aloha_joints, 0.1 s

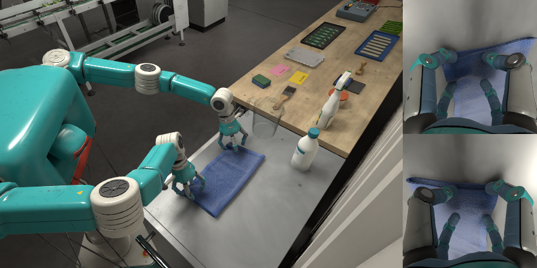R joints 91 27 -96 89 -103 78 171, 490 -91 996, 25 -22 -94, -1 97 -23, 55, tips 0 -32 123, 37 0 123, 0 37 123, -32 0 123. L joints 79 14 -66 26 -95 64 26, 671 104 996, 25 -23 -94, 97 6 24, 57, tips 0 32 123, 32 0 123, 0 -39 123, -32 0 123. Torso joints 561. Camera 527 -542 1773, 1 68 -73, 100 -5 -3
[1.387, 0.251, -1.155, 0.461, -1.659, 1.122, 0.460, 0.45, 0.000, 0.032, 0.123, 0.032, 0.000, 0.123, 0.000, -0.039, 0.123, -0.032, 0.000, 0.123, 1.593, 0.467, -1.683, 1.551, -1.794, 1.355, 2.993, 0.44, 0.000, -0.032, 0.123, 0.037, 0.000, 0.123, 0.000, 0.037, 0.123, -0.032, 0.000, 0.123, 0.561]

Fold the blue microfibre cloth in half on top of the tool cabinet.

[1.386, 0.249, -1.155, 0.457, -1.660, 1.118, 0.459, 0.42, 0.000, 0.033, 0.123, 0.032, 0.000, 0.123, 0.000, -0.034, 0.123, -0.032, 0.000, 0.123, 1.593, 0.466, -1.683, 1.549, -1.793, 1.357, 2.992, 0.42, 0.000, -0.032, 0.123, 0.032, 0.000, 0.123, 0.000, 0.034, 0.124, -0.033, 0.000, 0.123, 0.561]
